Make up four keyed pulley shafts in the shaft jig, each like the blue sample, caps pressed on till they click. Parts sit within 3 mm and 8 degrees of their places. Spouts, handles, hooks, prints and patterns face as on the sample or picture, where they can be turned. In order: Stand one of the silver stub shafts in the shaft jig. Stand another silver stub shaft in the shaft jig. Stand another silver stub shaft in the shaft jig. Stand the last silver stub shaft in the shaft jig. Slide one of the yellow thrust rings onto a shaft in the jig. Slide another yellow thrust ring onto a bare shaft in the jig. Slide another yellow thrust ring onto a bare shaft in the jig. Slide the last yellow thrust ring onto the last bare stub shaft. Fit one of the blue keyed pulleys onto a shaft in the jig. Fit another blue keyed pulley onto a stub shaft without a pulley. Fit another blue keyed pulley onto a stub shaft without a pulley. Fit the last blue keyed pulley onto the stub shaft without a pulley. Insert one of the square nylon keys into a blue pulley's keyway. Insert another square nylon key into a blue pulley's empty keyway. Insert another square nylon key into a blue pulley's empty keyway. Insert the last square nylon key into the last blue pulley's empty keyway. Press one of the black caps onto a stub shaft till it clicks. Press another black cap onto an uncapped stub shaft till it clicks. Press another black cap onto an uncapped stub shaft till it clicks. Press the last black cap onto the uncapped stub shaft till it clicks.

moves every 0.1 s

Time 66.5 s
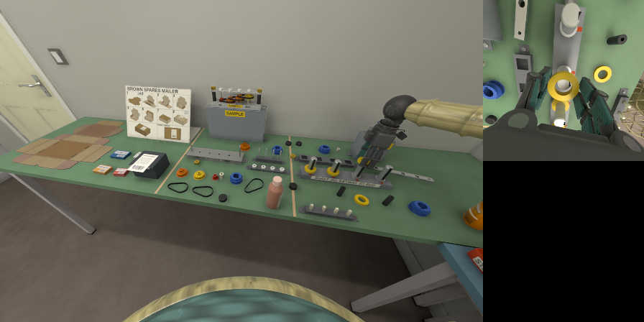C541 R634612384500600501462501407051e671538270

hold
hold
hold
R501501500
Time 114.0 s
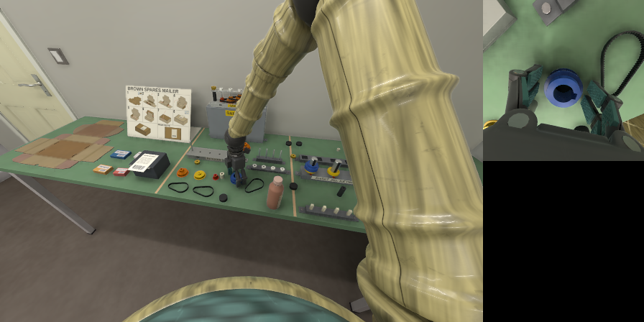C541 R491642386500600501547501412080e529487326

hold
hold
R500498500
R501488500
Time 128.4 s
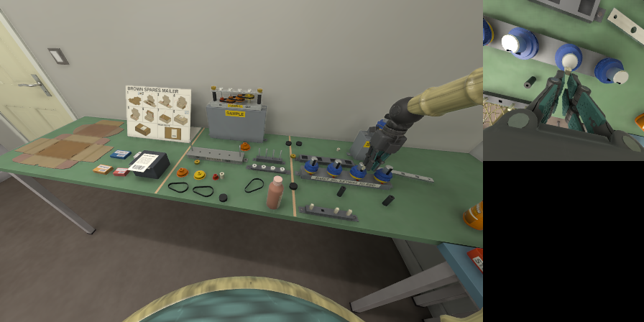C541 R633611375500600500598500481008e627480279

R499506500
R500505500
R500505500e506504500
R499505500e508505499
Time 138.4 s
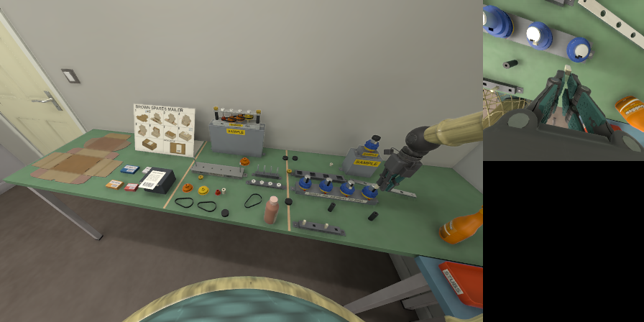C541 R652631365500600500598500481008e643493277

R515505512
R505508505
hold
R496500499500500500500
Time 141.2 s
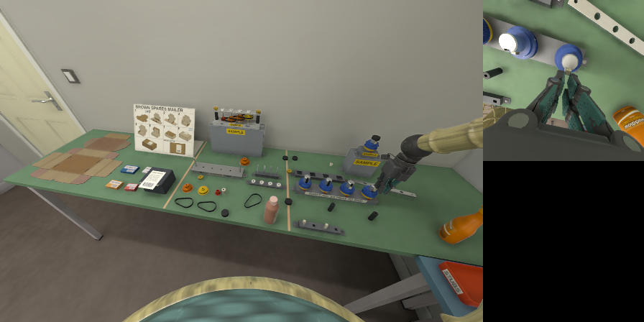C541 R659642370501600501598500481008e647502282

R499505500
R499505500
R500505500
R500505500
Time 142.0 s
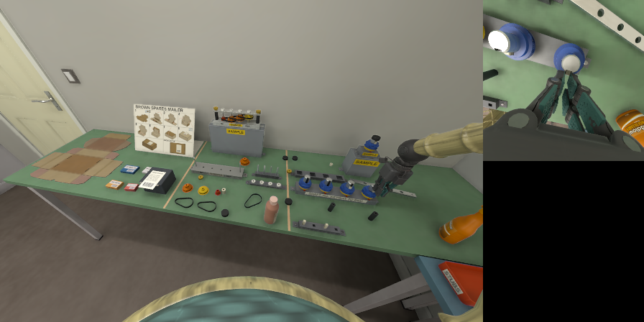C541 R659647370501600501598500481008e648504285

R500505500e504506500
R500505500e506508499
R500505500e506507499
R499504500e504505500
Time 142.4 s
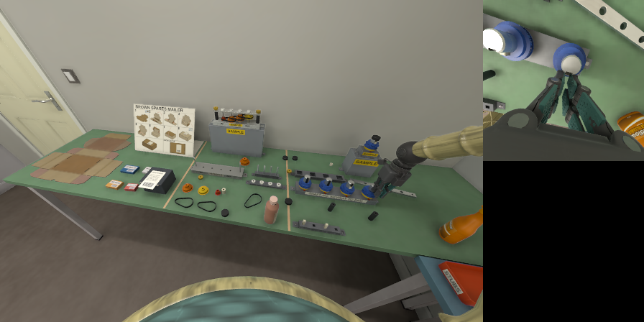C541 R659649370501600501598500481008e650507284

R499502500
hold
hold
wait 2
R498498500
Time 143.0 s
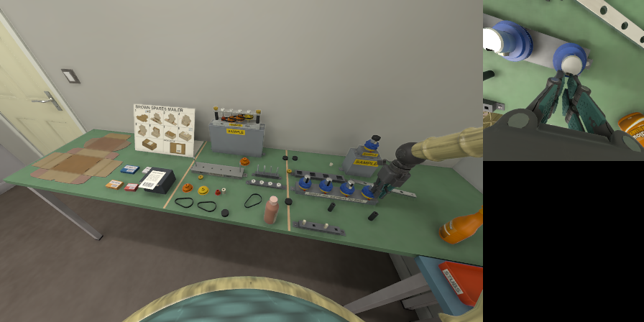C541 R659650370501600501598500481008e650507284

hold
hold
hold
R499502500
R499504500500500500517
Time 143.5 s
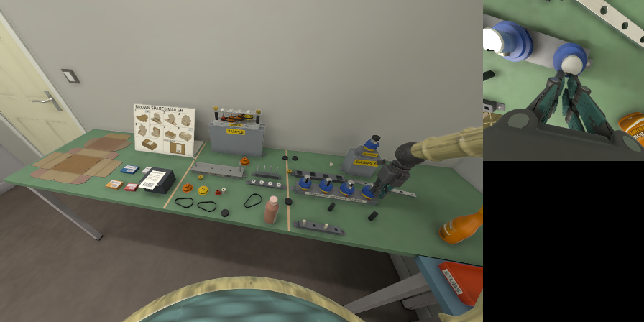C541 R658650370501600501598500481008e650507285

R499504500
hold
R499499500
R499497500
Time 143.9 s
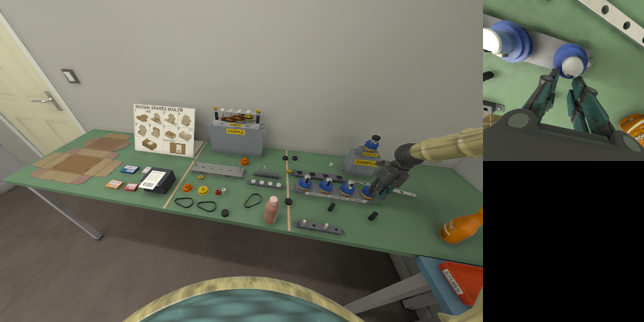C541 R658651370501600501598500481025e650508285

R499490500
R498482499
R491483495
R482488490
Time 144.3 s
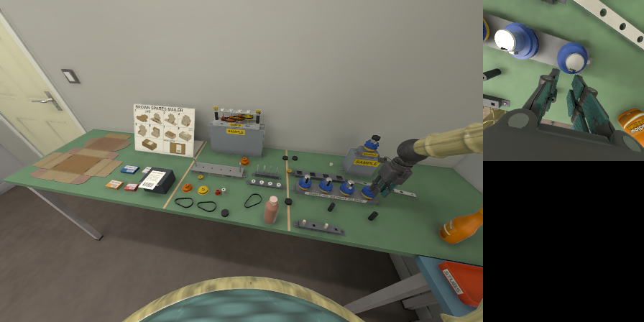C541 R656646368501600501598500481025e649504282

R470494484
R460497479
R455500475
R454501474
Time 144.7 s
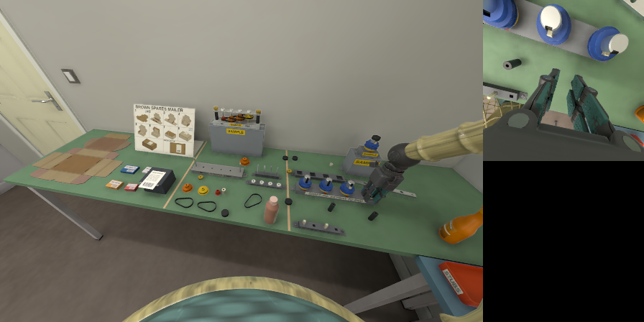C541 R639645359501600502598499481025e642495282

R454502474
R455502475
R455502475
R454502475
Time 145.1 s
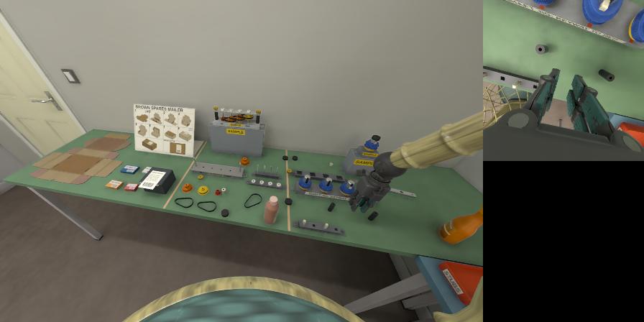C541 R619646348501600502598499481025e629486286

R454502475
R454503475
R455506475
R458510476
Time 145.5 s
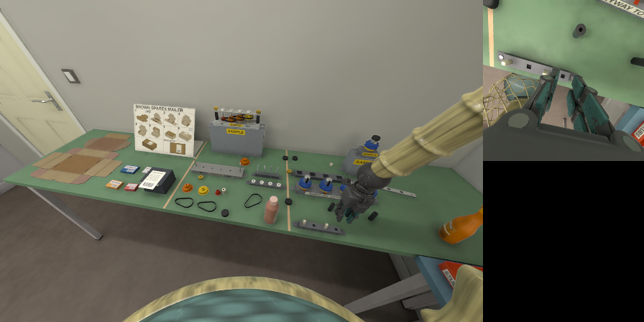C541 R600648337501600501598499481025e611478296

R464514480
R471516484
R483516490
R493514496
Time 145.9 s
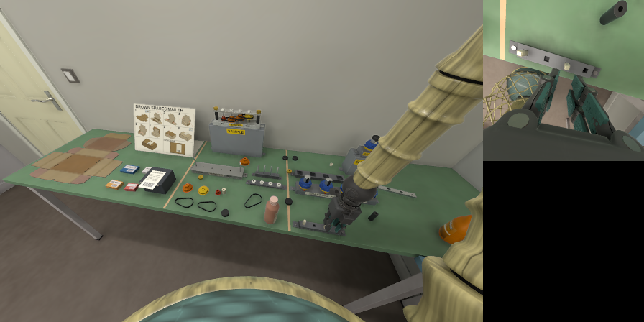C541 R589655331501600501598499481025e592478310

R499508499
hold
hold
hold
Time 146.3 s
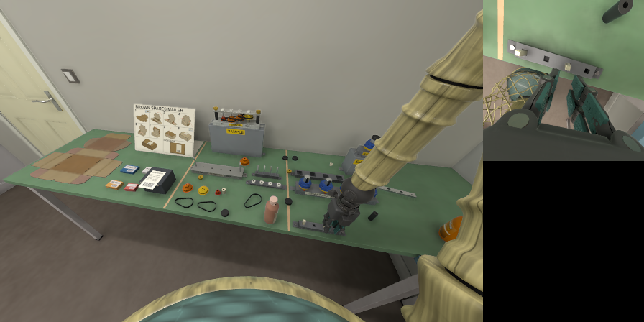C541 R589657331500600501598500481025e590480313

R500506500
R500513501
R500513501
R500510500
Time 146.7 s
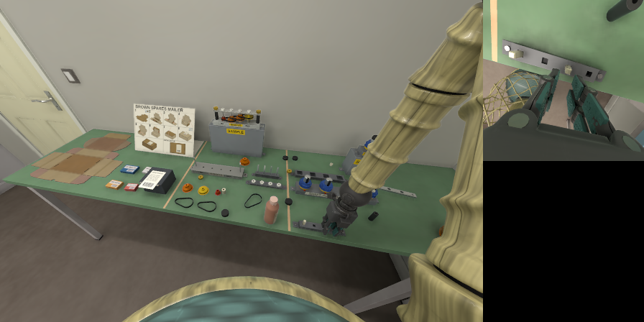C541 R589661331500600501598500481025e587483318

R500505499500500500500
R500502499
R500501500
hold
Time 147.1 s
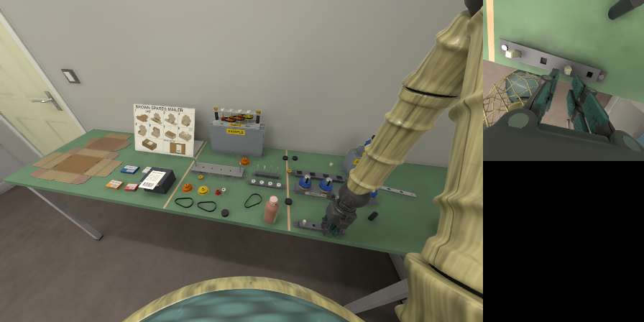C541 R589663331500600501598500481025e586485321

hold
R499499500500500500481
hold
hold
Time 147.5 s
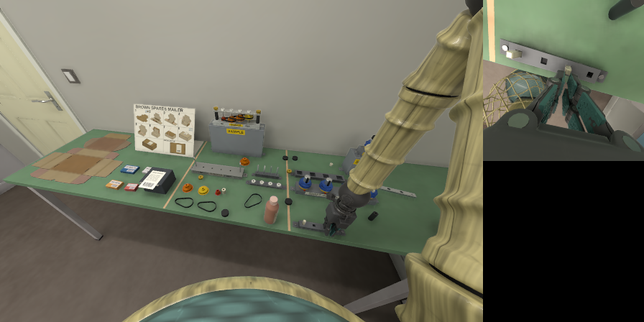C541 R589662332500600501598500481008e586485321

R500500500
R500498500
R500489500
R500478500
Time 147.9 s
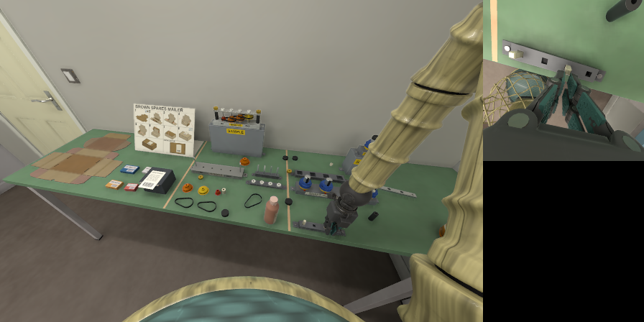C541 R589659331500600501598500481008e588483318

R501472504e528480461
R503470511e534483457
R507468524e542489455
R512467534e544495459
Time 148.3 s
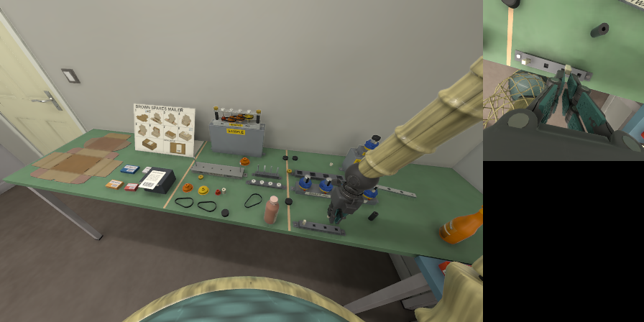C541 R592645339500600501598500481008e602476299

R515470540
R516474545
R516479547
R517483549
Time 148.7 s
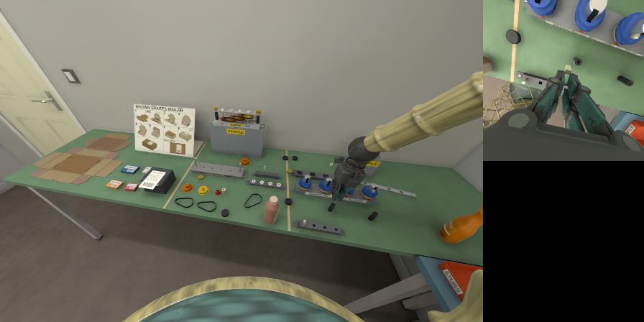C541 R599634358500600501598500481008e617479290

R517487548
R516490546
R513494538
R510498528
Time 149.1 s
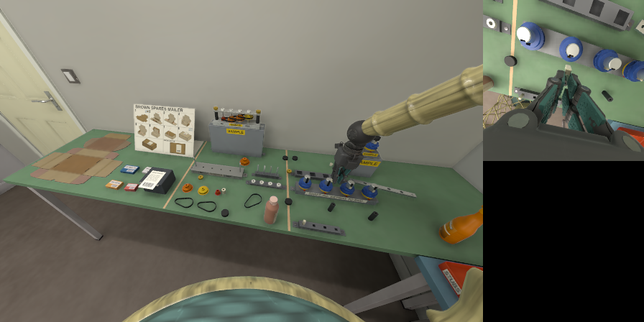C541 R606631376500600500598500481008e623486294

R505505516
R501510505
R499508500
hold
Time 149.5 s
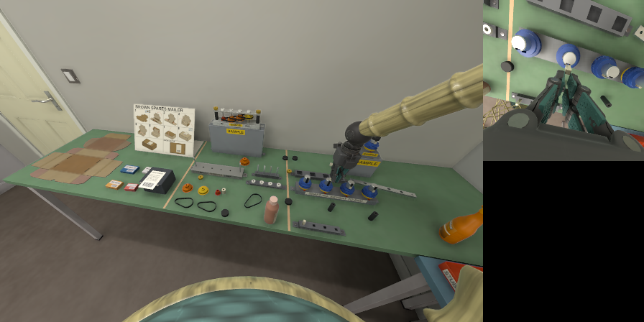C541 R607634379500600500598500481008e624489298

hold
hold
R499501500
R499503500
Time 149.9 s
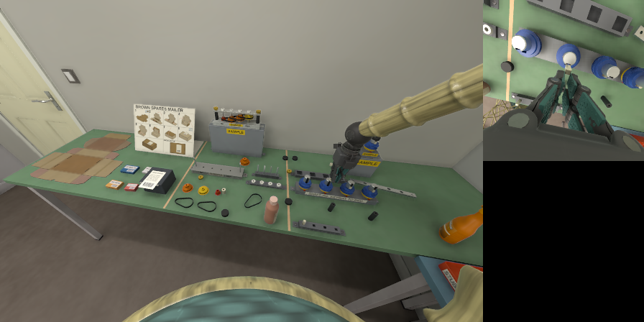C541 R607634379500600501598500481008e624489298

R499505499
R499505499
R500505500
R500505500
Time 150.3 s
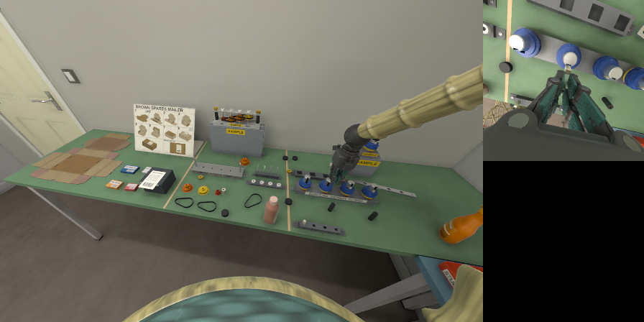C541 R606636379500600501598500481008e624490300

R500506500
R500506500
R500505501
R499505502
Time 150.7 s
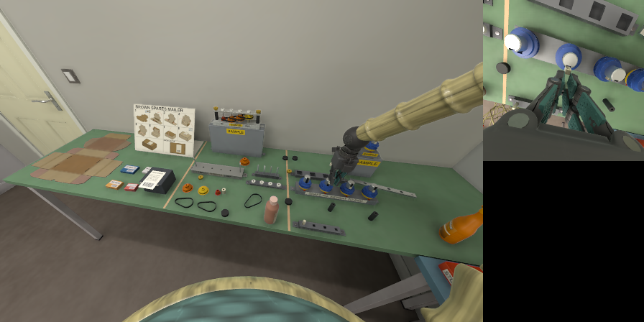C541 R607639379500600501598500481008e624491301

R499505501
R499505500
R499505500
R499505500
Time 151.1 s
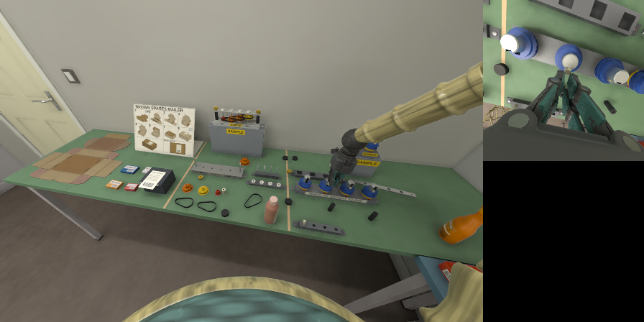C541 R607642380501600501598500481008e623492303

R500505500
R500506500
R499506500
R499500500
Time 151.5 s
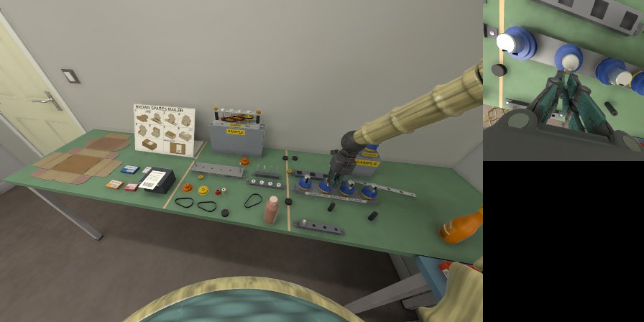C541 R607643380501600501598500481008e623493305

hold
hold
hold
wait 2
R499498500
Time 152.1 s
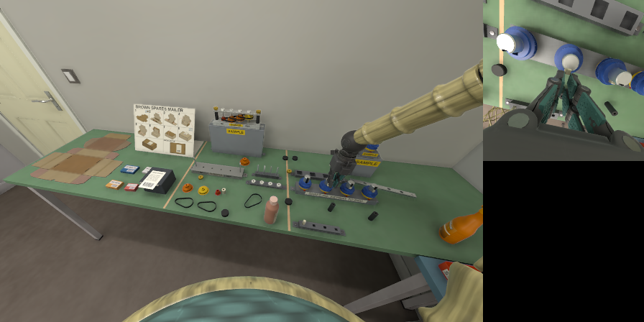C541 R607643380501600501598500481008e623493304

R499490500
R499481500
R499477499
R499481499
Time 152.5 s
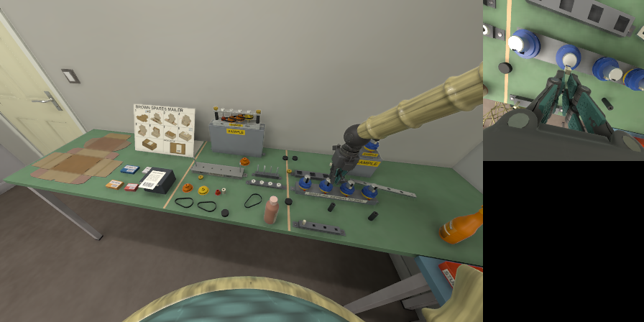C541 R607636380500600501598500481008e624490300

R500489500
hold
hold
R499500500
hold
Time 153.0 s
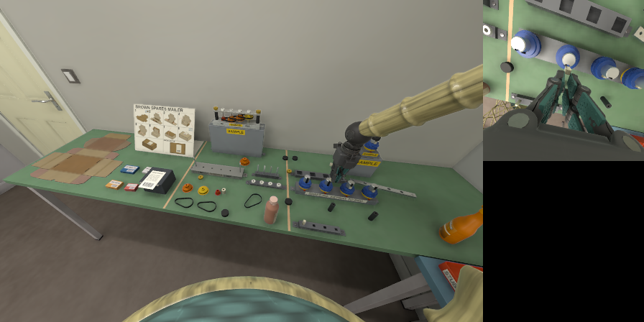C541 R607634380500600501598500481008e624489298

R499502500
R500504501
R500505501
R500505500
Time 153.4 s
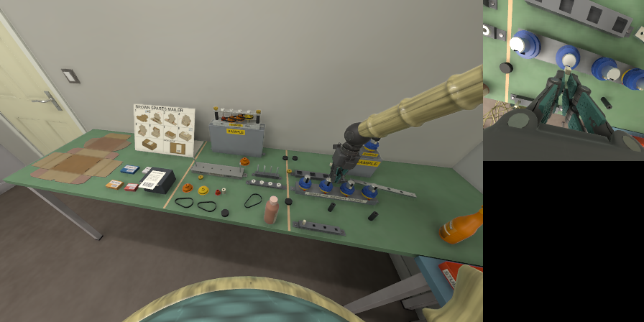C541 R607636380500600501598500481008e624490300

R500505499
R500506499
R499506500
R500506501
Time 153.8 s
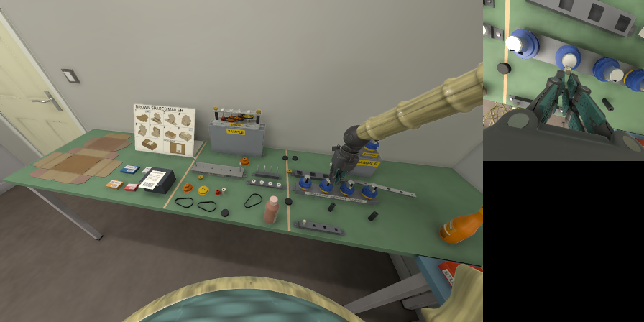C541 R607638380500600501598500481008e624491301

R500505501
R500505500
R499505500
R499505500
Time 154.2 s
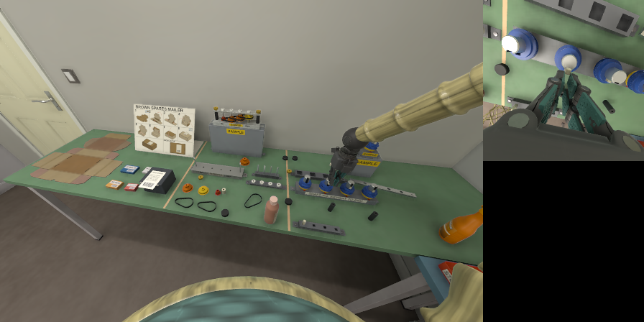C541 R607641380500600501598500481008e624492303

R500505500
R500506500
R500506499
R499505500
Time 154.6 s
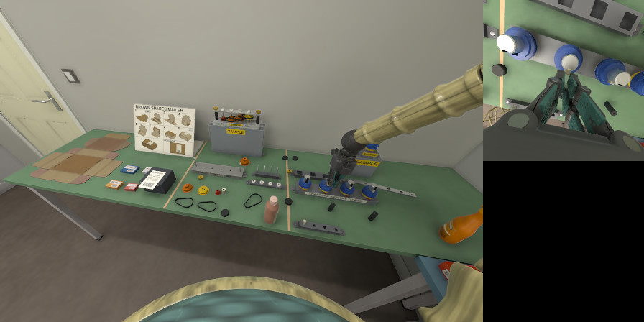C541 R607643380500600501598500481008e624493304

R499505500
R500507500
R500500501
hold
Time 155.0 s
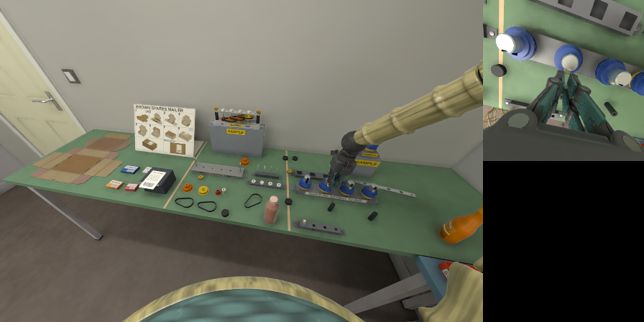C541 R607643380501600502598500481008e624493305

hold
hold
hold
hold
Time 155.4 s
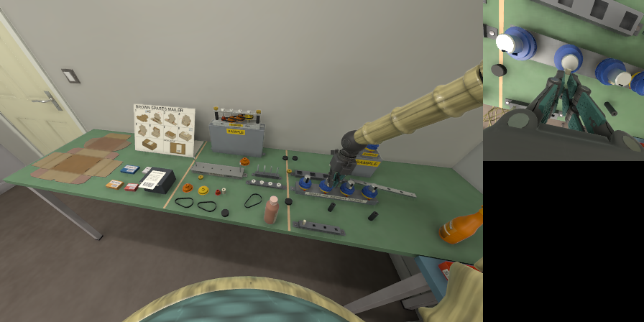C541 R607643380500600501598500481008e624493304

R499491501
R499481501
R499477500
R499481499
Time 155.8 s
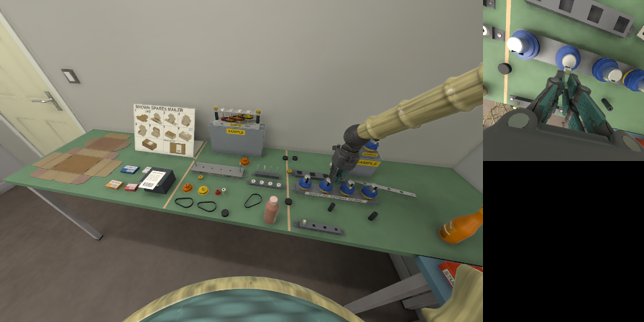C541 R607636380500600501598500481008e624491301

R499489499
R500497500
hold
hold
